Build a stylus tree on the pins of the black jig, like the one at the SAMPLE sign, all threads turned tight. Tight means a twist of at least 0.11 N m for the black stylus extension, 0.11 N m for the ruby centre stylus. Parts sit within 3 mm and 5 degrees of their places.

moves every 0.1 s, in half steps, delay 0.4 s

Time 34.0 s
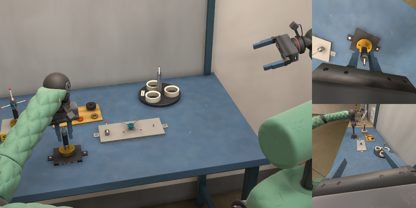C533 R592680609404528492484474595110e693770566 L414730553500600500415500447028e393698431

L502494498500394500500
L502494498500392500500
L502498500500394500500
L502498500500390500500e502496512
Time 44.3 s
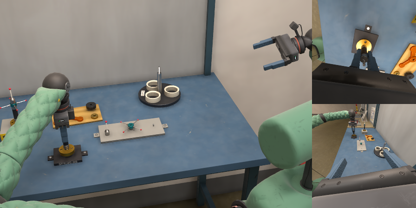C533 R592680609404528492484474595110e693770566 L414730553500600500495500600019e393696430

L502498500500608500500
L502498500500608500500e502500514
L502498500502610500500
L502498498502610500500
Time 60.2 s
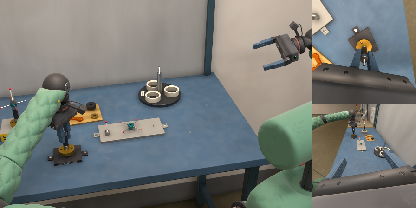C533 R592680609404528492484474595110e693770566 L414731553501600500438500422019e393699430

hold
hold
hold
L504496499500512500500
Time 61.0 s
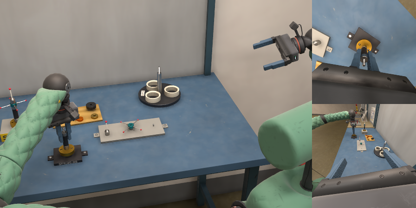C533 R592680609404528492484474595110e693770566 L414731553500600500413500451019e393699431

hold
hold
L502496500500500500523
hold
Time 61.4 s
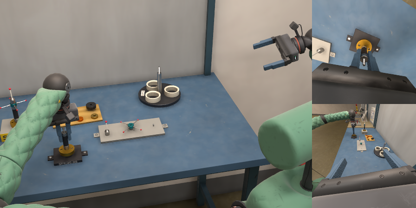C533 R592680609404528492484474595110e693770566 L414731553500600499406500467019e393700431

hold
hold
hold
hold
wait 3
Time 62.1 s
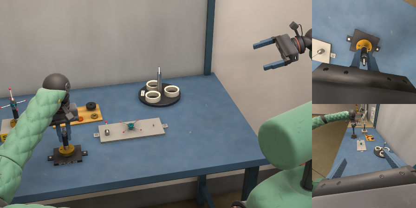C533 R592680609404528492484474595110e693770566 L414731553500600499406500467019e393700431

L504496497
L504492497
L502478498
L502460500502496500500
L504442499500478500500
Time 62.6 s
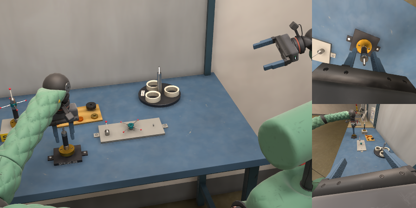C533 R592680609404528492484474595110e693770566 L414731553500600499406500467042e393700431

L504432499500460500500e503478524
L506434503502446502500e505472524
L515442506504440501500
L530462516508436501500
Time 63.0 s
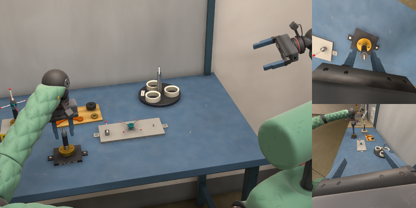C533 R592680609404528492484474595110e693770566 L414724553500600500408500461042e393698432

L542476529512436500500
L549492532514436498500
L551498532516438496500
L551502532518438496500
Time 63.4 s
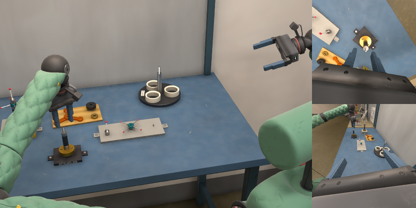C533 R592680609404528492484474595110e693770566 L417712555499600503434502425042e394693434

L551504532517436494500e503498526
L551506532517436492500e504498528
L551508532517438492500e507498533
L551510532518438487500
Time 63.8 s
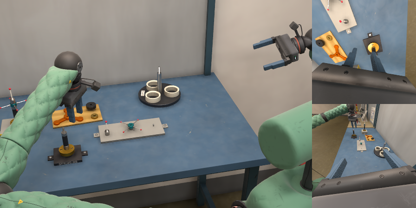C533 R592680609404528492484474595110e693770566 L428712563497599514476513404042e394693439

L549508532518438485500
L546508530518440485500
L548510530518440485500
L548510530514440482500
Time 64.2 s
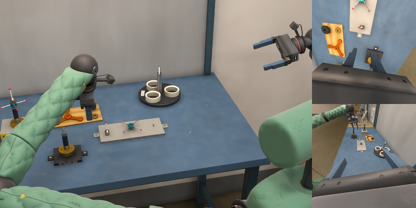C533 R592681609404528492484474595110e693770566 L438715570495597525525525406042e395693443

L550512530509440479500e510500545
L548514528507440479500
L550516528507438479500
L548518528505438477500
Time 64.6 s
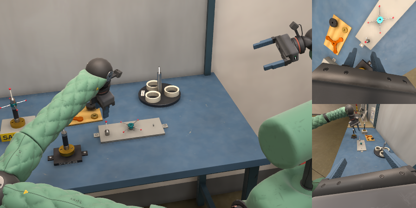C533 R592680609404528492484474595110e693770566 L449717577493594534566529431042e396694449

L548518528505440477500
L548524526505440477500e517506552
L546528524505440479500
L539536521504452483500
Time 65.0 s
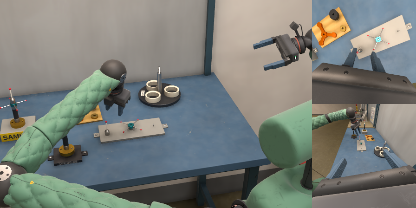C533 R592680609404528492484474595110e693770566 L459722584493594535594518470042e399694458

L530546516504466487500
L515536508503484494500
L506520501
L502508498
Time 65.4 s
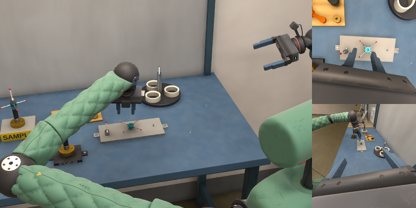C533 R592680609404528492484474595110e693770566 L469729589492594534599503513042e402696468

L499500496500500500500
hold
hold
hold
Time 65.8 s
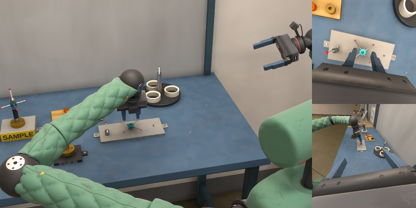C533 R592680609404528492484474595110e693770566 L471735591493593535598500520042e402698469

hold
L500498498
hold
L499498496
hold
L500496498
hold
L500506498
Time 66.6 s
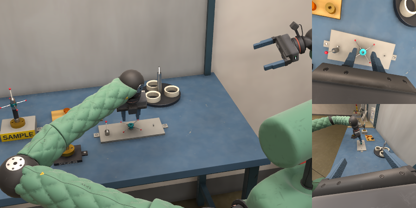C533 R592680609404528492484474595110e693770566 L470735591493593535598500520042e402698469

L500522498
L500532500500498498500
L500534500
L502530498500500500500
L501522496
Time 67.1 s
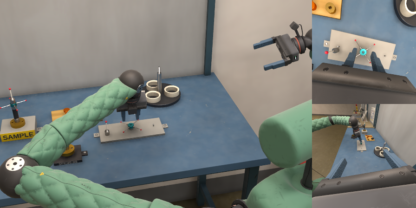C533 R592680609404528492484474595110e693770566 L470736590493593535598500520042e402700469

L502510498
L500502498
hold
hold
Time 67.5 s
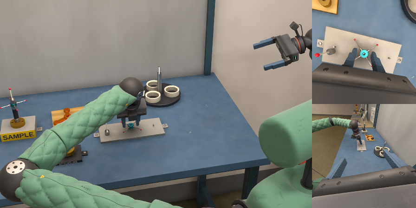C533 R592680609404528492484474595110e693770566 L470744591493594534598500521042e401703469

hold
L502496498500500500480
hold
hold
hold
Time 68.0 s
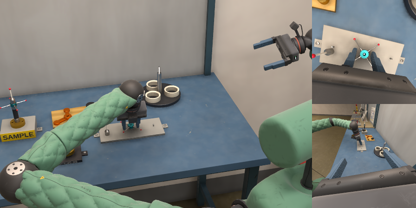C533 R592680609404528492484474595110e693770566 L470745591493594535598500521042e401703468

L500488500
L500470500500500500492e503486508
L491448491500496500500
L475430479500490500500
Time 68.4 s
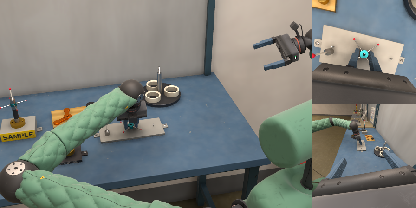C533 R592680609404528492484474595110e693770566 L470745591493594534598500521029e401703468

L453426466500482500500
L433432455500472500500
L420442448500464500500
L416448445500462500500e485484446
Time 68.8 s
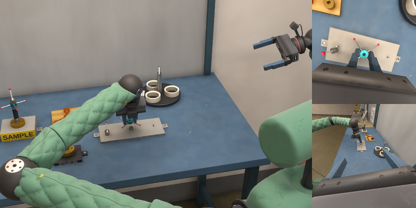C533 R592680609404528492484474595110e693770566 L468735589492594534597500524029e401699466

L413452441500462500500
L413454441498464500500
L413458441498464500500
L411460441500462502500
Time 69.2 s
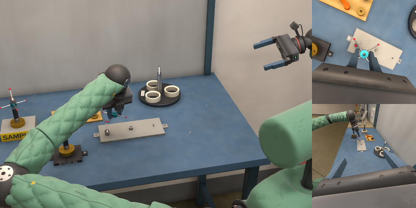C533 R592680609404528492484474595110e693770566 L451723578484593532588499547029e397695454

L413466439500464502500e494496454
L413470439498464500500e494496452
L426486447500470500500e494504458
L447512463500480502500
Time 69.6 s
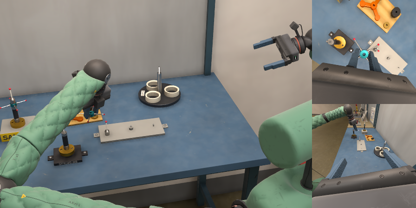C533 R592680609404528492484474595110e693770566 L431714565476594526572499570029e394694440

L469526476498490502500
L489524491498496500500
L500514498
hold
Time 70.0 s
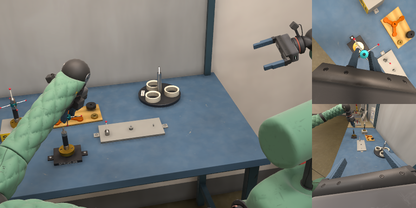C533 R592680609404528492484474595110e693770566 L415712554471594520555499584029e393694428

hold
hold
hold
hold
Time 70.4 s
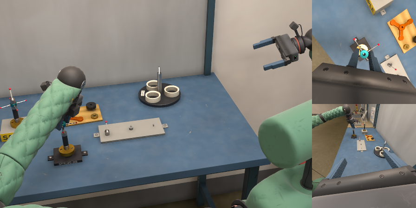C533 R592680609404528492484474595110e693770566 L413716553471594519553500585029e392696426

L506496499
hold
hold
hold
hold
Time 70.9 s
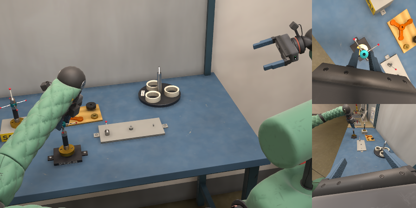C533 R592680609404528492484474595110e693770566 L414716553471594519553500585029e392696426

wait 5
L502498500
L502502500
L502506498
L502508498
L502508498
L504508499
